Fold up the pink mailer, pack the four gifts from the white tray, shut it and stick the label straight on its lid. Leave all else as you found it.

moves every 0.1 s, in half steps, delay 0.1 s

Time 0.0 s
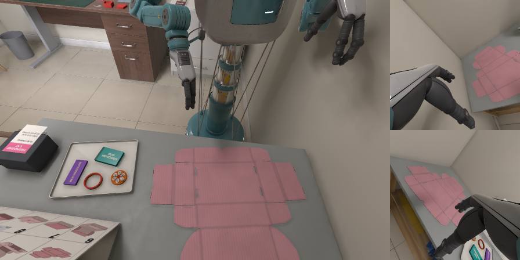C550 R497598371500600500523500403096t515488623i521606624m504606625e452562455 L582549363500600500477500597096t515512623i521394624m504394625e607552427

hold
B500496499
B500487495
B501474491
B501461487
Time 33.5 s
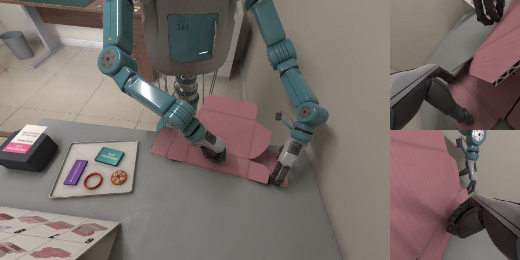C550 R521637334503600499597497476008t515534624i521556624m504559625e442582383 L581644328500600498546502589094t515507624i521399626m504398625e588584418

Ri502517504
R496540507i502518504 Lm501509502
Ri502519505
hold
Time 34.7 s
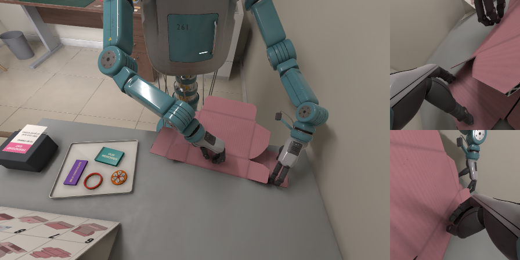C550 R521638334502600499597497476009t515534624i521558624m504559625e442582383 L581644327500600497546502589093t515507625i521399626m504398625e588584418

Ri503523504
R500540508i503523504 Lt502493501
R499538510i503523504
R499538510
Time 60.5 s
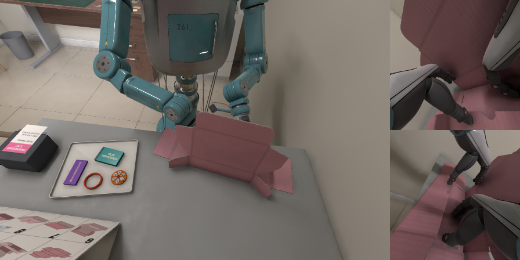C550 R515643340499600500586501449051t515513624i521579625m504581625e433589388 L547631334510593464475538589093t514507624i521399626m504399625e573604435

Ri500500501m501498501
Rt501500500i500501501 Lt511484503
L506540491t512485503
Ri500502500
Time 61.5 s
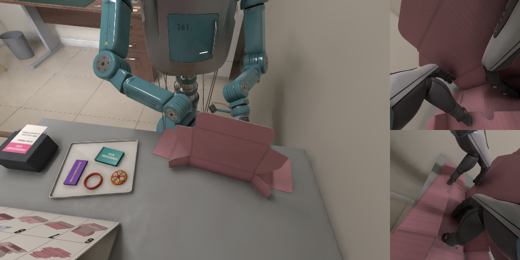C550 R515643340499600500586501449051t515514624i521578625m504582625e433589388 L547632333510593465475537590093t513507624i521399626m504399625e573604435

hold
Ri501505501m501495501 Lt516485502
Lt516485502
hold
Ri501506501 Lt516485503
Ri501506500m500494501 Lt517485503
Ri501507500
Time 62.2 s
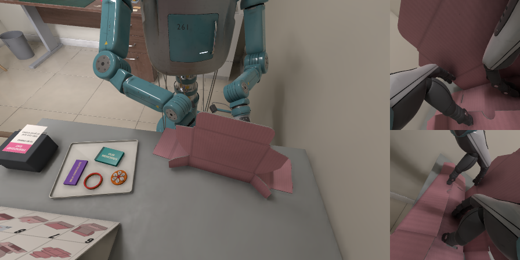C550 R515643340499600500586501449051t515514624i521578626m504582626e433589388 L547632333510593465475536590094t514508624i521399626m504399625e573604435

Lt517485502
hold
Lt517485502
hold
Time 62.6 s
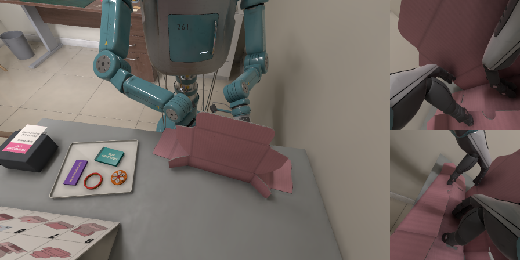C550 R515643340499600500586501449053t515514624i522583626m504581625e433589388 L547632333510593465475536590094t514508624i521399626m504399625e573604435

Ri500502500m501494500
Ri499501500
hold
Ri499500500
Lt517485502
Rm501496501
Ri500499501
Ri500498501m501497501
Lt517485502
Ri500498500
Ri501497500m501498500 Lt517486502
Rm501499500
Ri501496500 Lt517487502
Ri500496500
Ri500495500m500500501
L500534494489498497500t517488502
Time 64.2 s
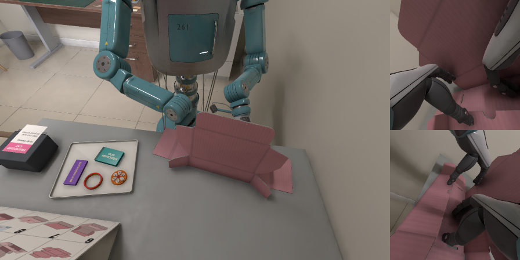C550 R515643340499600500586501449052t516514624i521582625m505578625e433589388 L547632333510593465476536590094t515508624i521399626m504399625e574604435

Rm500501501 L500524503486504497500
Ri500494500 L500520508489514500500
Rm500502501 L500522508497524500500t515489501
Ri500494500m500503501 L499522510506532500500
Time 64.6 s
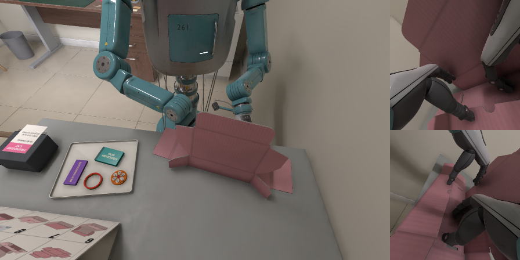C550 R515643340499600500586501449051t516514624i521582625m505578625e433589388 L547631335507593463484538591089t520503626i521399626m504399625e577604437

L497520511510534501500t508495500
Ri500493500m499504501 L497516511513534501500t505499500
Rm499505501 L496512513514534500500t503502500
Rm499506501 L497510514517536497500t498503500
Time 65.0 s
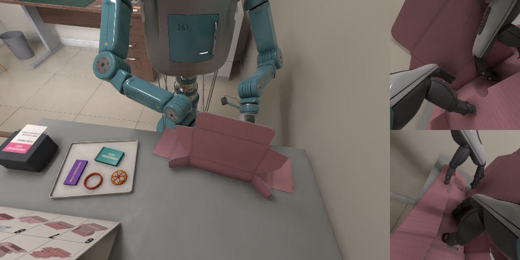C550 R515643340500600500586501449051t516514624i521582625m505578625e433589388 L547633338498596471507529595082t528496626i521399626m504399625e588600437

L497510514518534496500t495503500
Ri500492500m499506501 L499508513520534494500t493503500
L497508514520534494500t492503500
Rm500506501 L496508513521532493500
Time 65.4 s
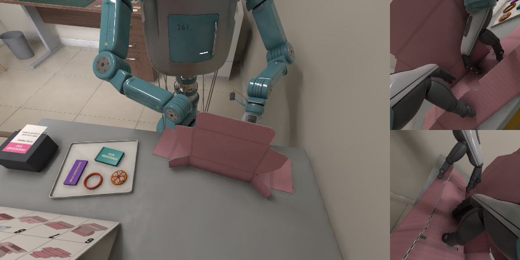C550 R515643340500600501586501449052t516514624i521582625m504579625e433589388 L546634343496599485532515594087t524501626i521399626m504399625e595593433

L496508513524532490500t494501500
L496506513523532488500t494501499
Ri500491500m500505501 L494506514523530488500t495502499
L497506511518522490500t497503499
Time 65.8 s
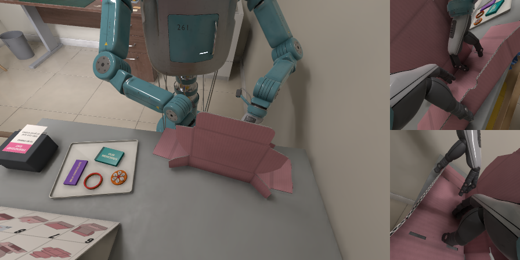C550 R515643340500600501586501449052t516514624i521581625m504580625e433589388 L545635347502600501553498585089t516503625i521399626m504399625e597586427

L499504504510512496500t499504499
hold
Rm500504502
Ri500491500 Lt501501500
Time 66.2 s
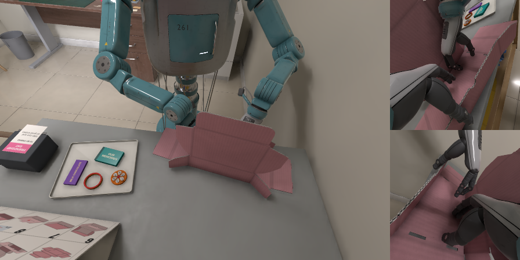C550 R516643340500600501586500449052t516514624i521581625m504581625e433589388 L545636348506600507560491580093t514507624i521399626m504399625e596584423

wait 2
Ri500491499 L500506497501500499500t500499500
hold
Rm500504501
hold
